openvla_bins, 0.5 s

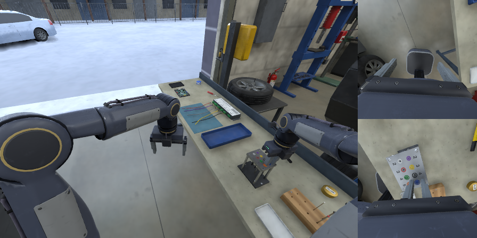R 405 192 636, 0 79 61, 99 -9 12, 19. L -40 133 592, 0 79 62, 100 5 -7, 110. Base. Camera 686, 0 -79 -62

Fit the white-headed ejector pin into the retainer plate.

133 121 117 127 128 128 34 128 128 128 128 128 128 255 128 128 128
